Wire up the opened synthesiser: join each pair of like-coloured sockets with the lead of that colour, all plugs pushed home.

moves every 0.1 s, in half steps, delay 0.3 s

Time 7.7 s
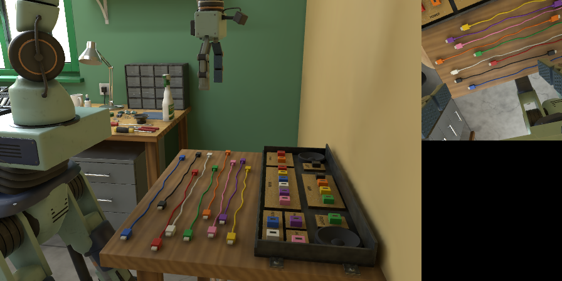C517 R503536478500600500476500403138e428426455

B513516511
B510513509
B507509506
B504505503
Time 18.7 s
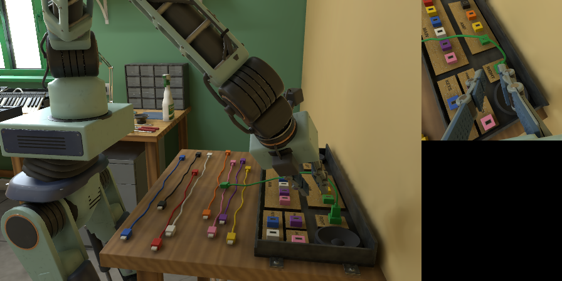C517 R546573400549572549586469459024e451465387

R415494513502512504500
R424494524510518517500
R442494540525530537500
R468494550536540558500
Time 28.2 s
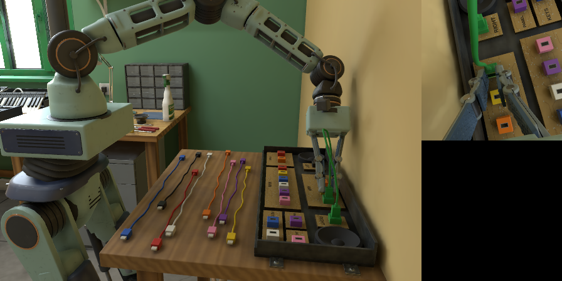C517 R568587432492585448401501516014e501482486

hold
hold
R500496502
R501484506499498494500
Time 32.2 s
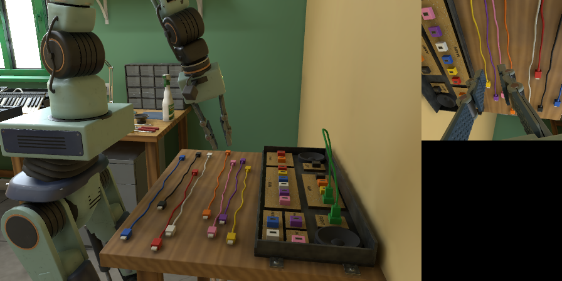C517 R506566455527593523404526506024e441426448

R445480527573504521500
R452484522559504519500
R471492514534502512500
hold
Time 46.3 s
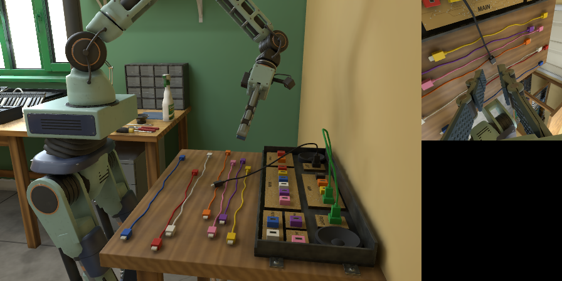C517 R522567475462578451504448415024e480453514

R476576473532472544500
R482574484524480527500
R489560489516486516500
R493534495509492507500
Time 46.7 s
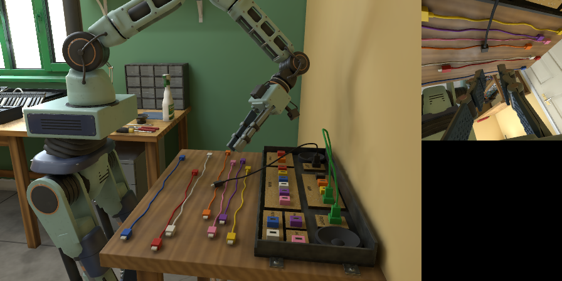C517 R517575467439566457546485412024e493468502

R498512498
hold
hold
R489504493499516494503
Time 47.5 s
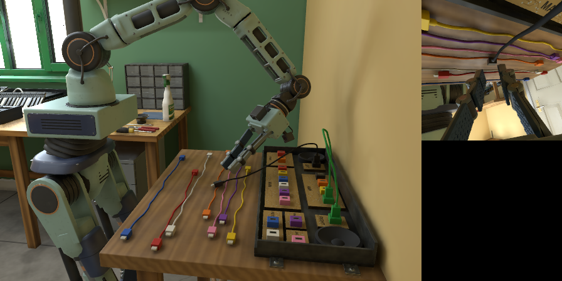C517 R513586464434565463548498412026e498478497

R487526490498518496500
R494530497498508498500
R496526499
R498516498
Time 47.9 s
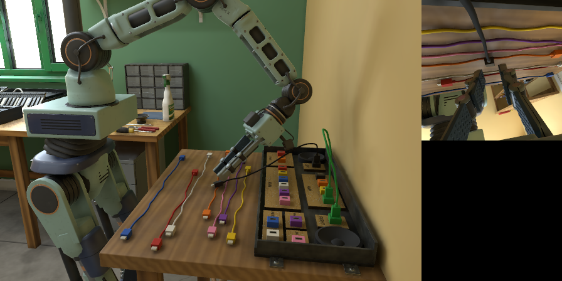C517 R508590460431569479524494403027e497477489

R500506500500500500473
hold
hold
hold
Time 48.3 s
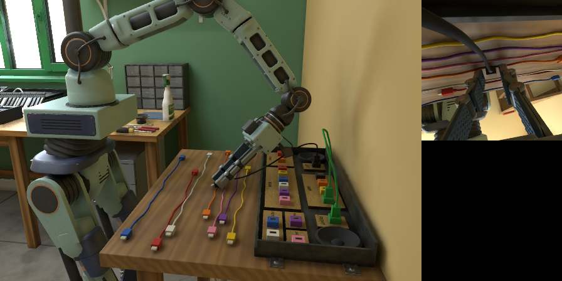C517 R507594459430569480521493403027e499480488

hold
hold
hold
hold
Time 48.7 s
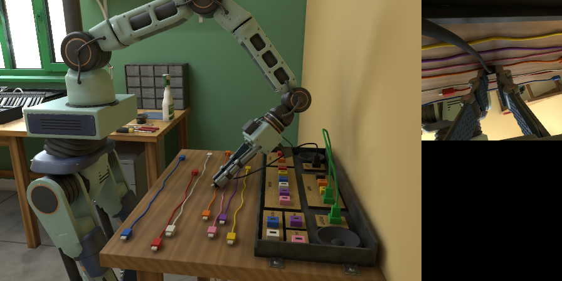C517 R507594460430569480521493402015e499481488

R502480498513494492500
R502456498529486486500
R506440499538480481500
R514442502544478478500
R531456502546474478500
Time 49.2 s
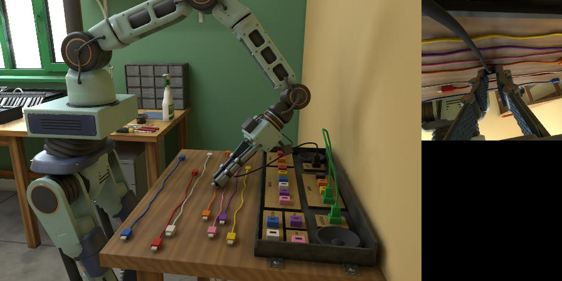C517 R508591459433572483524499403015e497478487

R545470502543474476500
R557482503541472473500
R561492504541472471500
R565494504538470469500
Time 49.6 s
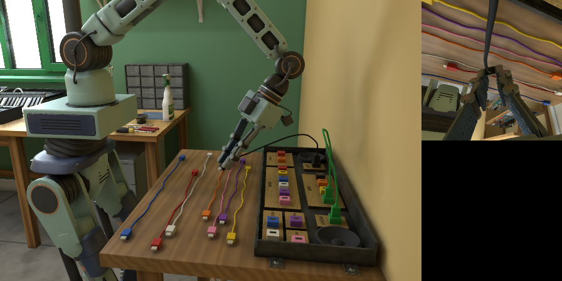C517 R512581460448585497543524413015e486462478

R565494504536470467500
R565492504536470465500
R565494504534470465500
R565494502532470464500
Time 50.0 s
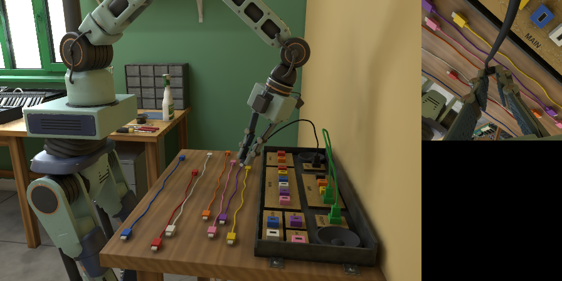C517 R525579461466593514566534433015e481460467

R565494502529470460500
R565492504529472458500
R567494504527472458500
R574502499522476463500
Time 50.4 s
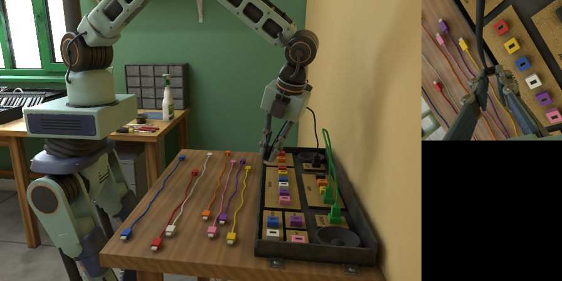C517 R539577462485594532587528459015e478463456

R586508495516482468500
R584516491508490483500
R577520490
R563518490500500498500
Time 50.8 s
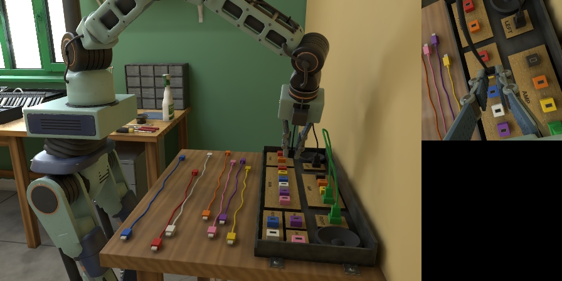C517 R555577462503588548598507481015e476472445

R547512492
R526504495
R508502499
hold
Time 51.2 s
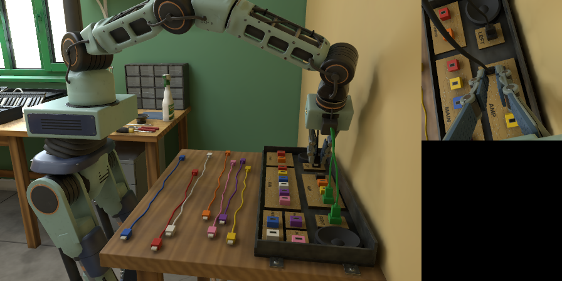C517 R570581460506586550599502484015e485488447

hold
hold
R500510500502500500500
R498520502
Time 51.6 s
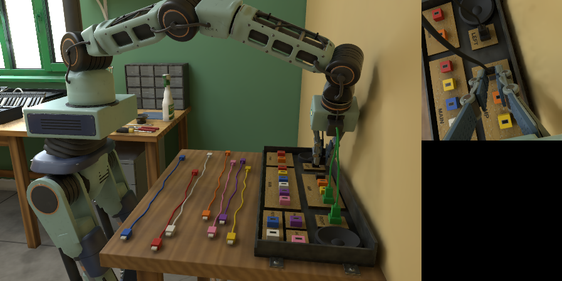C517 R572581459507587550599502484015e487492448

R500522502502500500500
R500518500
R500516500
R500512500
R500512500
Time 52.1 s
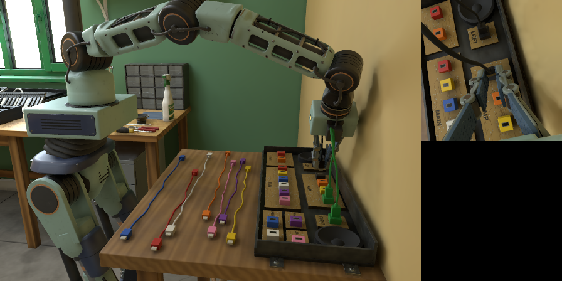C517 R572584460507586551599502484015e488494447

R500516500
R500518500
R500522500
R500524500
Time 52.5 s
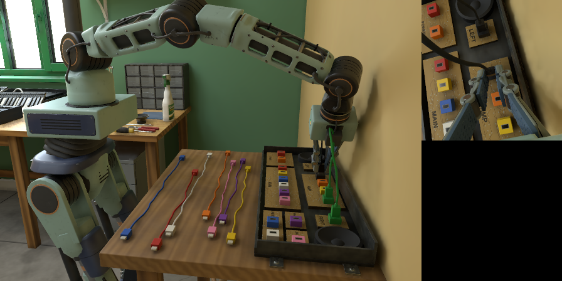C517 R572586460507586551599501484015e488496447

hold
hold
hold
R500516500
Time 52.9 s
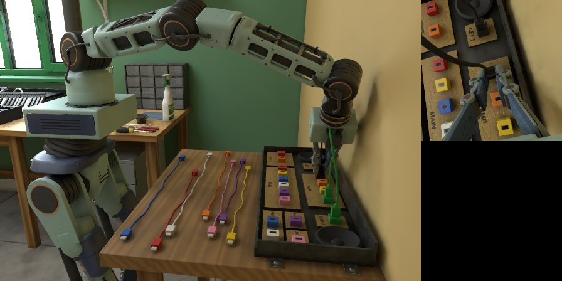C517 R572588460507585552599501484015e488498447

R500520500
R500522500
R500524500
R500526500
hold
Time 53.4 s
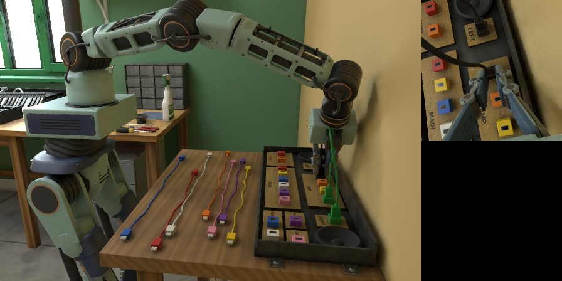C517 R572588460507585552599501484015e488498447

hold
R500520500
R500514500
R500510500
R500506500498500502510
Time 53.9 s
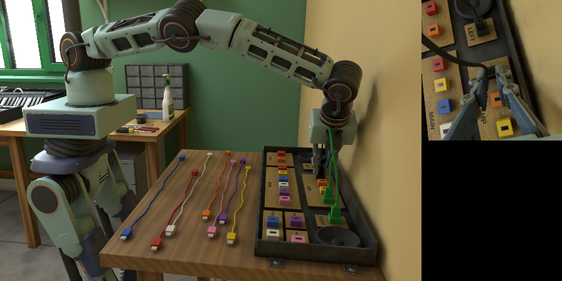C517 R572588459507585552599501484015e488498447

R500504500498500502509
R500500502500500500500
hold
R500496498
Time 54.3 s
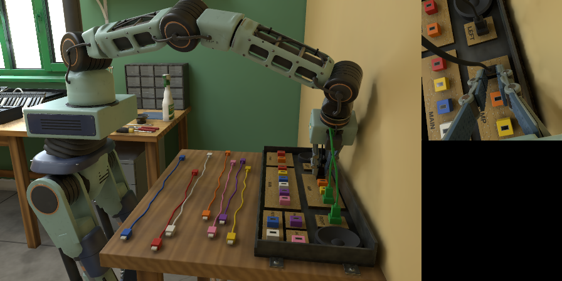C517 R572589459507586551599502484023e488498447

R499484496499502496500
R497468492497504490500
R495458489496506486500
R493458489496508484500
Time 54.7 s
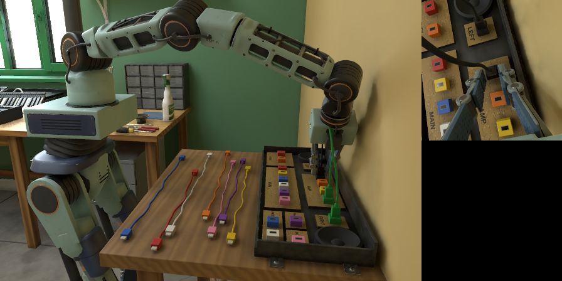C517 R572588459507586551599502484024e488498447

R487464490495516478500
R479466493492524471500
R463468495490524471500
R439470500491524479500
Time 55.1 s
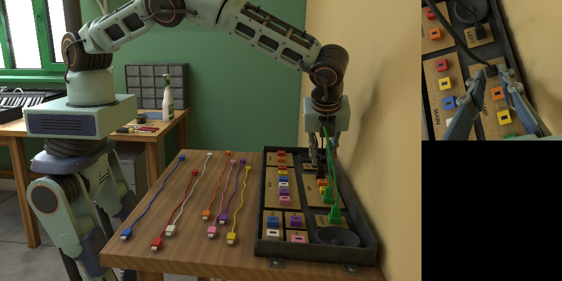C517 R571580457519586548597490478024e481485443

R418468504489524489500
R404472508484522498500
R409496517488516503500
R413504515495514505500
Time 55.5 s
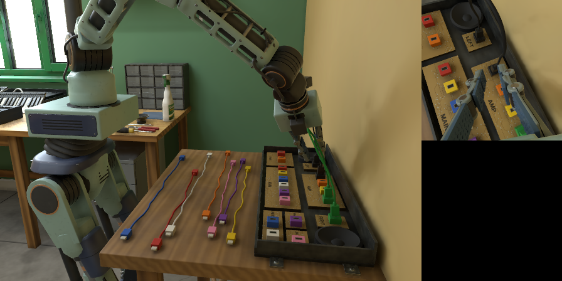C517 R562575456542579544589473463024e463471434

R409498515498512502500
R411496517500512502500
R416496521509520509500
R430494535527536521500
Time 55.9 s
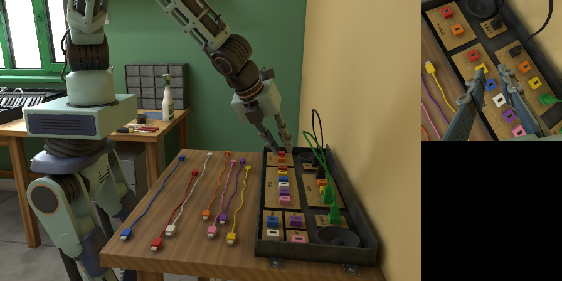C517 R542572459547582533584470454024e447455437

R447494547542550531500
R467494555549560540500
R481494555552562546500
R487494554552562548500
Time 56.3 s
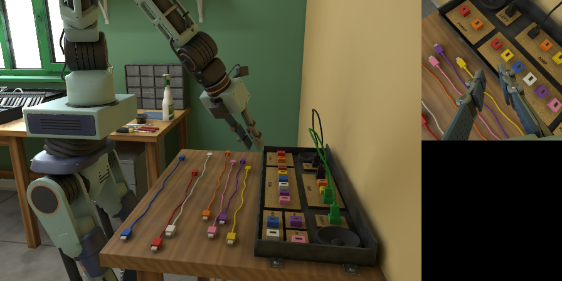C517 R525571465546582533573485434024e435447439

R484492552550562548500
R483492555547562553500
R483492555545562557500
R485494554544562559500
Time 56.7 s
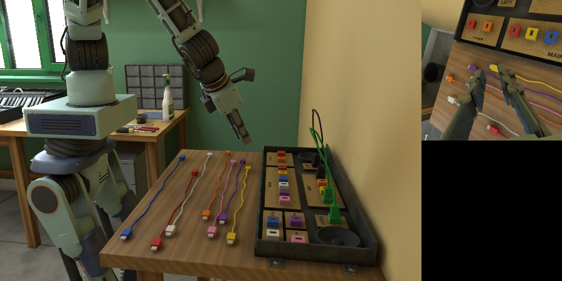C517 R521569477537582544532534411024e440443447

R482494553542562561500
R483492555540560563500
R485494554539558566500
R485496554535558568500
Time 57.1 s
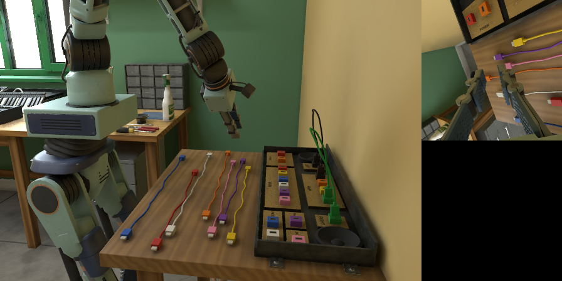C517 R517568488527578556471562427024e447441454

R484506552533556568500
R486524552529554569500
R492546547526552565500
R497568539521544554500
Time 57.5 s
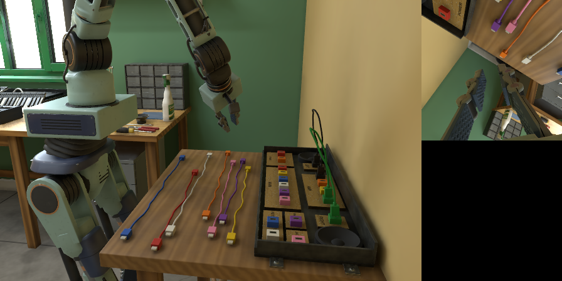C517 R514567500517572567419549468024e454441459

R500576528513532539500
R502566518507522525500
R502548512504516516500
R501522504
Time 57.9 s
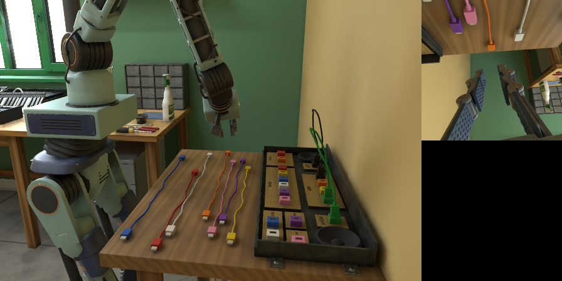C517 R512578510511566574401510507024e465450457

R500506500500502502500
hold
hold
R502514514
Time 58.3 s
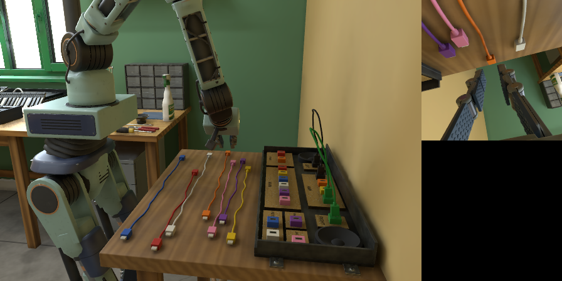C517 R512587512512565575401499516024e472459454

R501528526498500498500
R504532530
R503526524
R503522520
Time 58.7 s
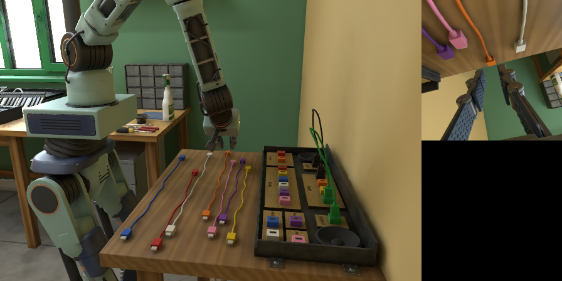C517 R512589514511565575401499516024e473460454

R502518518
R502510512
R501502504500500500476
R500500500
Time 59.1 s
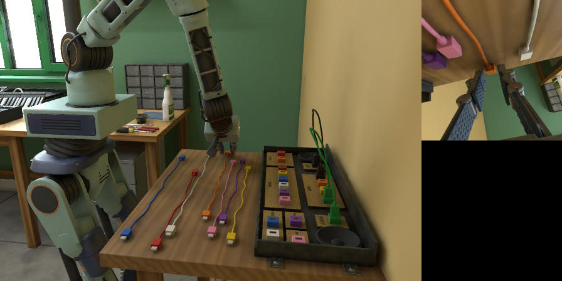C517 R513594519512565575401500516024e477465453

hold
hold
hold
hold
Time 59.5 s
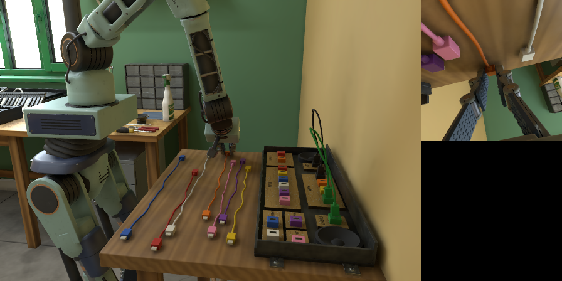C517 R513595520512565575401500516015e478466453

hold
hold
R500474500484500502500
R500448498467500506500
R504436498453498508500
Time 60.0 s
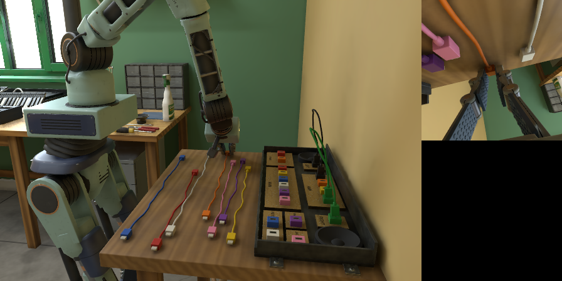C517 R513595520512565575401500516015e478466453

R511442495447498511500
R528456484443500511500e460426650
R542472479441500510500e476460628
R551484473441500510500e494488612
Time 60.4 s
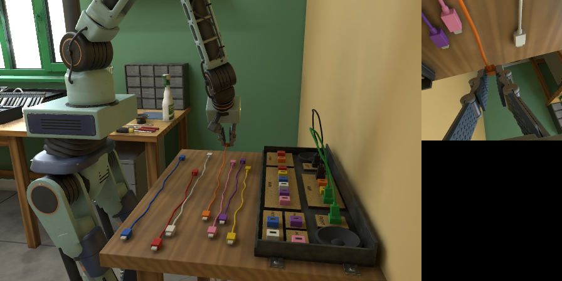C517 R514585519508583556401500515015e473450470

R557490469438502508500e509508616
R557492469438502508500
R557492469438502508500
R556492467438500508500
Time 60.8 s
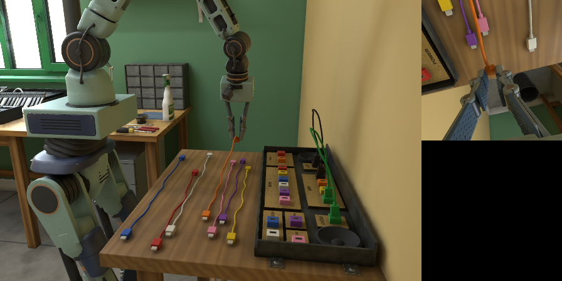C517 R523579514501598518401499515015e468440497

R556492467438500508500
R556492467438500508500
R555492469440500508500
R559504472450500504500
